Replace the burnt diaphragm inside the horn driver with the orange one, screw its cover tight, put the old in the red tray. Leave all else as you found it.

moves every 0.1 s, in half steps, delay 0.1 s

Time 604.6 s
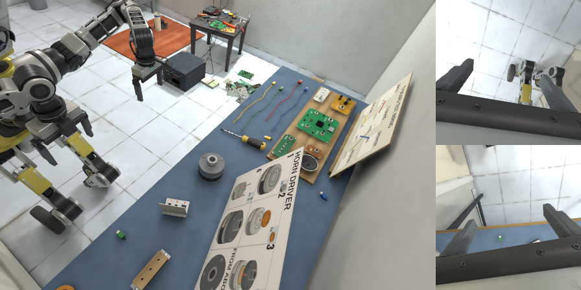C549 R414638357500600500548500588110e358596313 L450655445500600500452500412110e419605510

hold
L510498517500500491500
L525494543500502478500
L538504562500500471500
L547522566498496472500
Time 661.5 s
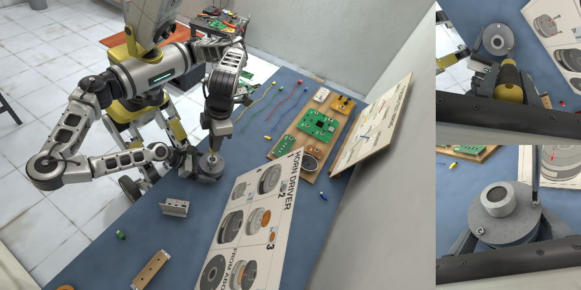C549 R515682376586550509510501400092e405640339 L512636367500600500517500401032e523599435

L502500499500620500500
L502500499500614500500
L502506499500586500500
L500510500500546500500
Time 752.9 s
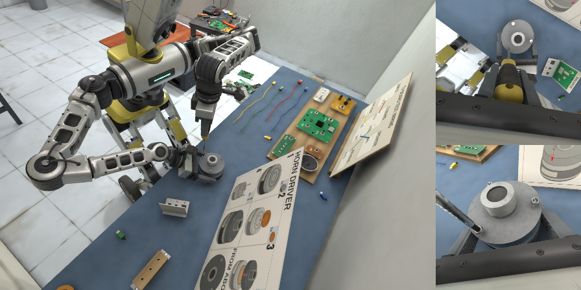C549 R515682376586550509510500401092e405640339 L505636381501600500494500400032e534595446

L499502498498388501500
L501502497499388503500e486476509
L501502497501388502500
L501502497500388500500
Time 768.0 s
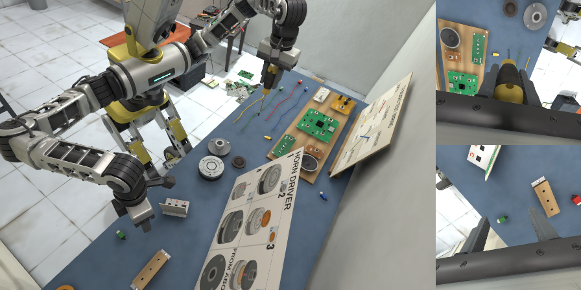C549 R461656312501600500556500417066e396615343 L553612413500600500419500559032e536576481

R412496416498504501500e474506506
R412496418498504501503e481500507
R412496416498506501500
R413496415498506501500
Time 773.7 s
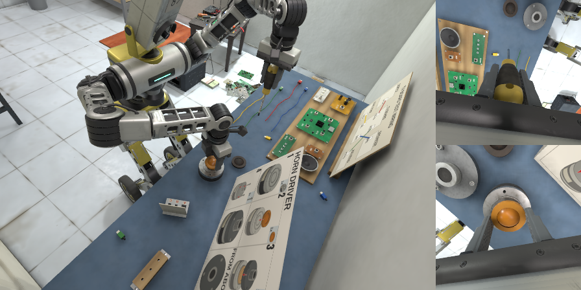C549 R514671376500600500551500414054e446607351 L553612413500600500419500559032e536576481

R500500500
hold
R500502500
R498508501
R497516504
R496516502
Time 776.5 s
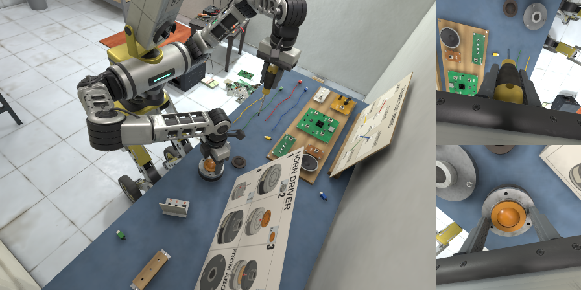C549 R513674376500600500551500414068e446608351 L553612413500600500419500559032e536576481

R507446525500504500500
R513448551500508500495
R520454575500510500500e534464539
R525456590500512500492
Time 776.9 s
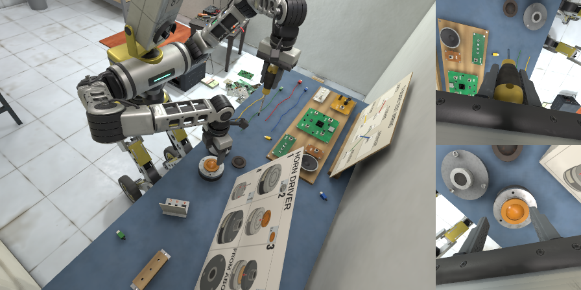C549 R515663384500600500548500412068e450602356 L553612413500600500419500559032e536576481

R526458596500514500500
R523462591500514500500
R515476555
R505492520
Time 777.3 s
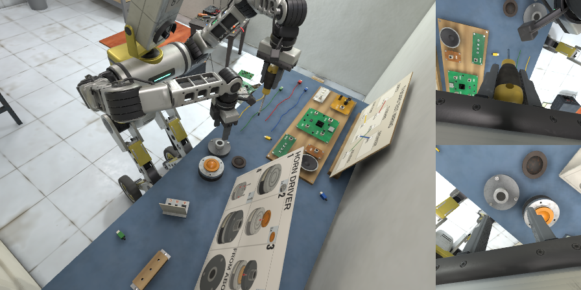C549 R520655403500600500539500408060e458597367 L553612413500600500419500559032e536576481

hold
R500500500
hold
hold
hold
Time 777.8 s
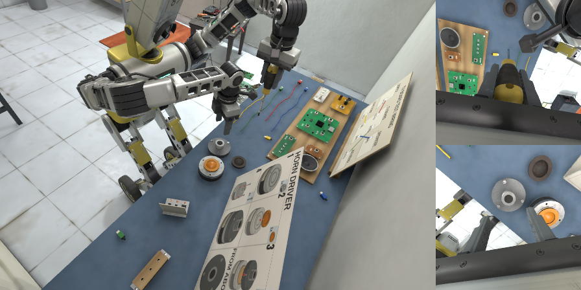C549 R520654404500600500539500408060e458597367 L553612413500600500419500559032e536576481

R501546497500502500497
R502590499500502500495
R502602499
R500586500
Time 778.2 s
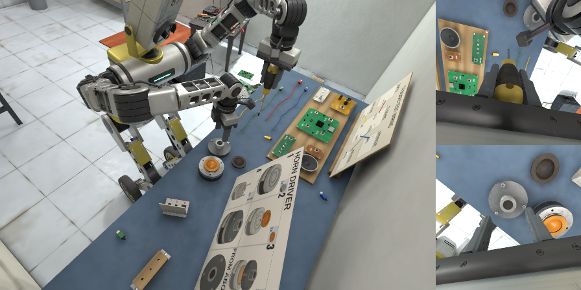C549 R521669403500600500539500408055e461603365 L553612413500600500419500559032e536576481

R500562500e510520498
R500540500
R500524500
R500514500
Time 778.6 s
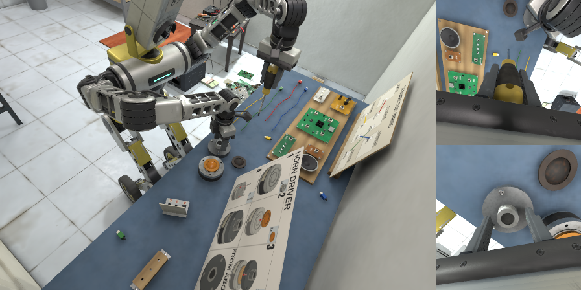C549 R521679403500600500539500408055e463606364 L553612413500600500419500559032e536576481

R500506500
hold
hold
R500500500500500500469
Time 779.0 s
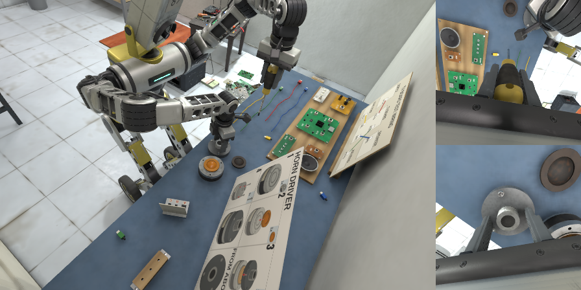C549 R521680404500600500539500408055e463607364 L553612413500600500419500559032e536576481

hold
hold
hold
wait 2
R500466500
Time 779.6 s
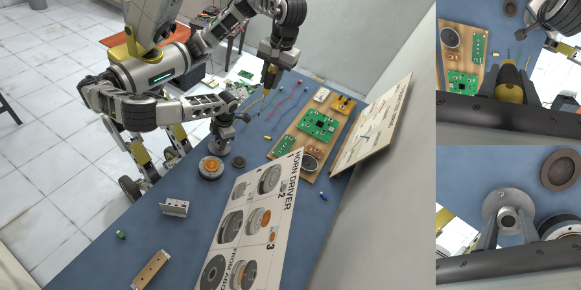C549 R521680404500600500539500408033e463607364 L553612413500600500419500559032e536576481

R500432500
R500418496
R496428486
R488452461
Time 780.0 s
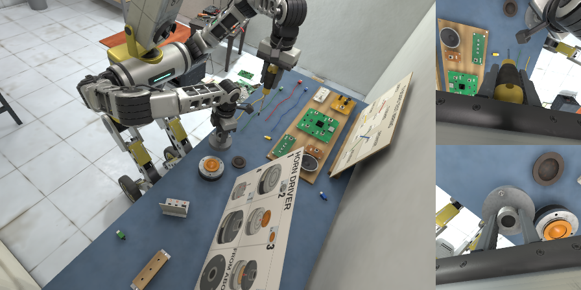C549 R520665402500600500539500408033e459601364 L553612413500600500419500559032e536576481

R482474438
R478488420
R475494414
R476498416
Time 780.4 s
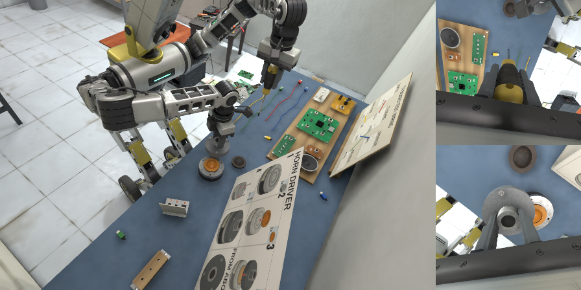C549 R516662386500600500539500408033e450601357 L553612413500600500419500559032e536576481

R478500424
R487510453e477504484
R496520482
R499514498
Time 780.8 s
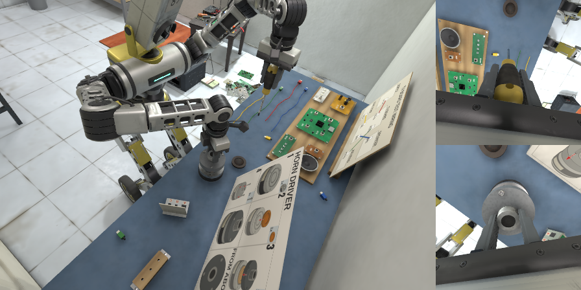C549 R513664376500600500539500408033e445603353 L553612413500600500419500559032e536576481

R500504500
hold
hold
R501510502
R501520502
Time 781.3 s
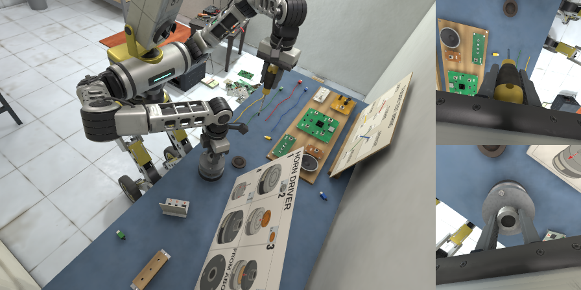C549 R513665376500600500539500408033e445604352 L553612413500600500419500559032e536576481

R501520502
R501514502
R499510503
R500508500
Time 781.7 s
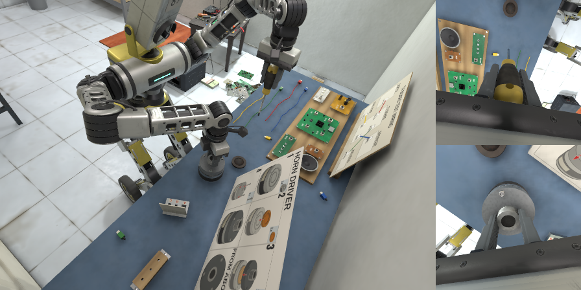C549 R513669376500600500539500408033e446605352 L553612413500600500419500559032e536576481

R500504500
hold
hold
R500502500500500500540
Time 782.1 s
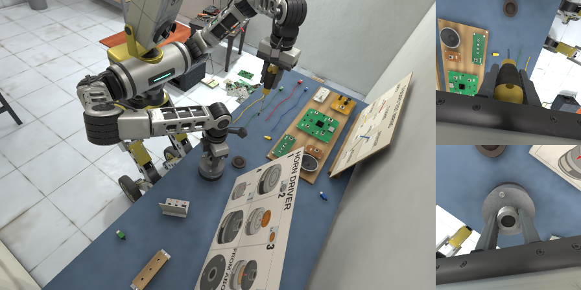C549 R513670376500600500539500408033e446605352 L553612413500600500419500559032e536576481

R500502500500500500540
R500502500500500500540
R500500500500500500540
R500500500500500500536
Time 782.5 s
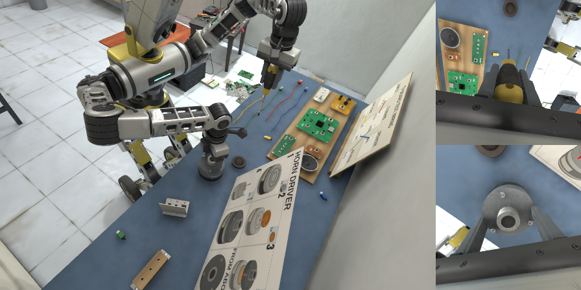C549 R513670376500600500539500408105e446606352 L553612413500600500419500559032e536576481

hold
R502504499499504489500
R504508500502508471500
R504512500505512458500
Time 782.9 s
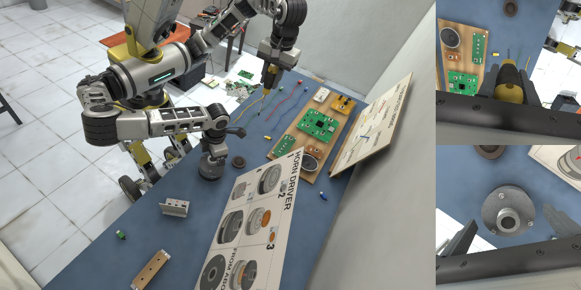C549 R514671376510600500536497407110e442606350 L553612413500600500419500559032e536576481

R504512500507514455500
R504512500509512454500 L495500498
R504514500509512454500 L485504492500498500500
R504516500510512455500 L472506482499496498500
